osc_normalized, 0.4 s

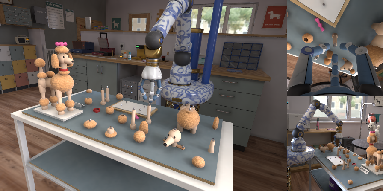R 506 -14 137, 0 0 -100, 0 100 0, 30, tips 0 -24 147, 20 11 146, -20 11 146. Base. Camera 1176 278 385, -85 -42 -31, -45 89 5

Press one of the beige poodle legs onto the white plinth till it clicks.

[-0.003, -0.005, -0.077, 0.000, 0.000, 0.000, 0.57, 0.000, 0.000, 0.000, 0.000, 0.000, 0.000, 0.000, 0.000, 0.000, 0.000, 0.000, 0.000]
